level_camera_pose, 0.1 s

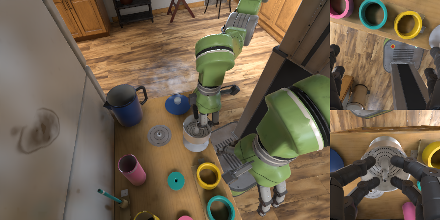R 87 480 314, 0 100 0, 18 0 -98, 21, tips 18 -21 146, 18 16 146, -18 16 146, -18 -16 146. L 154 429 115, 0 100 0, -43 0 90, 126, tips 18 74 147, 18 -74 147, -18 -74 147, -18 74 147. Base. Camera 630, -7 80 60, 100 9 0
R522620328500600500518500402021t500500500i500500500m500500500r500500500 L538607279500600500457500590126t500500500i500500500m500500500r500500500 B500500500

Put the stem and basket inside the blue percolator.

R522621329500600500518500402013t500507498i500494498m500494498r500506498 L539607279
